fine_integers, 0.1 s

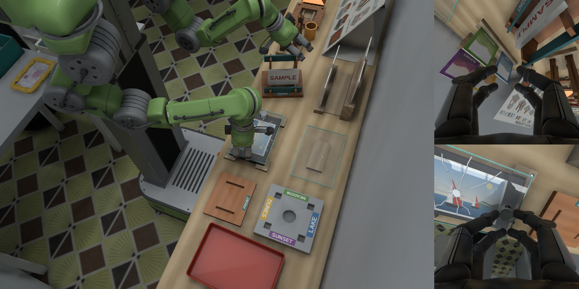R 374 -94 52, -5 -2 -100, 32 -95 0, 21, tips 19 -19 146, 18 18 147, -18 8 143, -18 -8 143. L 454 246 191, 50 29 -82, -75 61 -24, 32, tips 18 24 147, 18 -24 147, -18 -24 147, -18 24 147. Base. Camera 596 -561 986, -28 42 -86, 92 39 -11
37449,-9398,5205,30892,5106,-851,2084,1885,-1880,14645,1842,1805,14743,-1842,837,14347,-1842,-770,14346,45350,24559,19135,-11673,22456,360,3158,1842,2403,14677,1842,-2355,14650,-1842,-2356,14651,-1842,2376,14651,0,0,0

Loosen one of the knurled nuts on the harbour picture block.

37456,-9422,5222,30848,5329,-842,2315,1885,-2080,14645,1842,1849,14707,-1842,1037,14346,-1842,-870,14346,45350,24588,19102,-11678,22449,355,3145,1842,2402,14682,1842,-2389,14659,-1842,-2389,14659,-1842,2410,14659,-2,1,1
